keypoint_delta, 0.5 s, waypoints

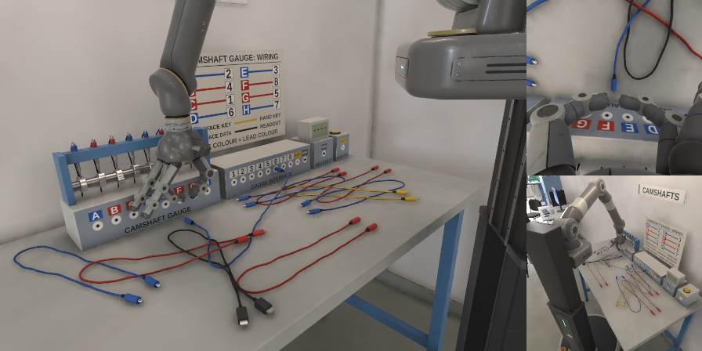R -202 333 812, 1 100 0, -71 0 -71, 13, tips 0 -20 158, 30 124 157, 0 17 160, -30 123 158. Base. Camera 1255, -1 33 95, 100 4 0

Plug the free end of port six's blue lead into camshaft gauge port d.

R511564487496500496502500503t500500500i500500499m500500500r500501499 B500500500
